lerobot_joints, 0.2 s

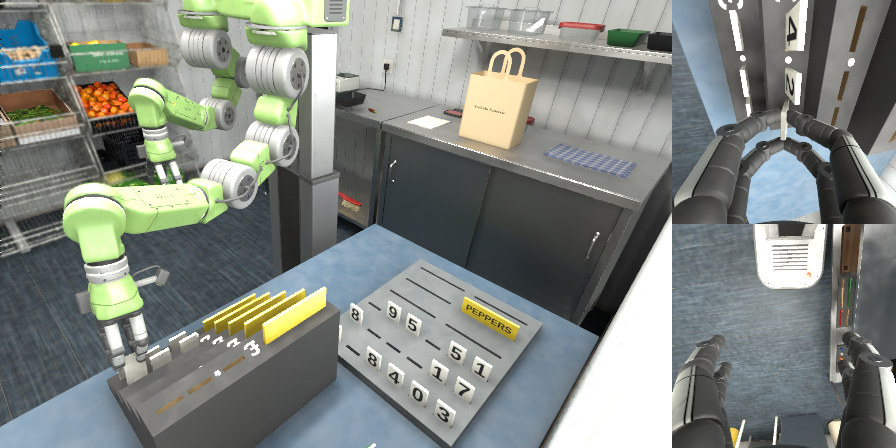R joints -33 -58 96 80 105 165 47, 314 -49 162, 0 0 -100, 0 100 0, 126, tips 18 -74 147, 18 74 147, -18 74 147, -18 -74 147. L joints 24 13 51 46 31 -122 -71, 566 466 122, 10 26 -96, -8 97 25, 0, tips 18 8 146, 18 -8 146, -18 -5 145, -18 5 145. Torso joints 763. Base. Camera 594 1031 678, -55 -65 -52, -78 63 4
{"right_j1.pos": -32.6, "right_j2.pos": -58.0, "right_j3.pos": 96.2, "right_j4.pos": 80.3, "right_j5.pos": 104.7, "right_j6.pos": 165.0, "right_j7.pos": 47.3, "right_grip.pos": 100, "right_thumb_x.pos": 18.4, "right_thumb_y.pos": -73.8, "right_thumb_z.pos": 146.7, "right_index_x.pos": 18.4, "right_index_y.pos": 73.6, "right_index_z.pos": 146.7, "right_middle_x.pos": -18.4, "right_middle_y.pos": 73.6, "right_middle_z.pos": 146.7, "right_ring_x.pos": -18.4, "right_ring_y.pos": -73.6, "right_ring_z.pos": 146.7, "left_j1.pos": 23.9, "left_j2.pos": 12.6, "left_j3.pos": 51.3, "left_j4.pos": 46.1, "left_j5.pos": 30.6, "left_j6.pos": -121.6, "left_j7.pos": -71.2, "left_grip.pos": 0, "left_thumb_x.pos": 18.3, "left_thumb_y.pos": 7.5, "left_thumb_z.pos": 145.7, "left_index_x.pos": 18.4, "left_index_y.pos": -8.4, "left_index_z.pos": 146.3, "left_middle_x.pos": -18.4, "left_middle_y.pos": -4.9, "left_middle_z.pos": 145.0, "left_ring_x.pos": -18.4, "left_ring_y.pos": 5.3, "left_ring_z.pos": 145.0, "t1.pos": 762.6, "forward.pos": 0.0, "left.pos": 0.0, "turn_left.pos": 0.0}

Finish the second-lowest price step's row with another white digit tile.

{"right_j1.pos": -32.5, "right_j2.pos": -58.0, "right_j3.pos": 96.3, "right_j4.pos": 80.2, "right_j5.pos": 104.7, "right_j6.pos": 165.0, "right_j7.pos": 47.3, "right_grip.pos": 100, "right_thumb_x.pos": 18.4, "right_thumb_y.pos": -73.8, "right_thumb_z.pos": 146.7, "right_index_x.pos": 18.4, "right_index_y.pos": 73.6, "right_index_z.pos": 146.7, "right_middle_x.pos": -18.4, "right_middle_y.pos": 73.6, "right_middle_z.pos": 146.7, "right_ring_x.pos": -18.4, "right_ring_y.pos": -73.6, "right_ring_z.pos": 146.7, "left_j1.pos": 28.0, "left_j2.pos": 23.2, "left_j3.pos": 47.4, "left_j4.pos": 34.6, "left_j5.pos": 40.0, "left_j6.pos": -124.9, "left_j7.pos": -70.4, "left_grip.pos": 0, "left_thumb_x.pos": 18.3, "left_thumb_y.pos": -10.0, "left_thumb_z.pos": 136.6, "left_index_x.pos": 20.4, "left_index_y.pos": 16.7, "left_index_z.pos": 132.3, "left_middle_x.pos": -18.4, "left_middle_y.pos": 17.1, "left_middle_z.pos": 132.1, "left_ring_x.pos": -18.4, "left_ring_y.pos": -16.7, "left_ring_z.pos": 132.1, "t1.pos": 762.6, "forward.pos": 0.2, "left.pos": 0.0, "turn_left.pos": 0.0}
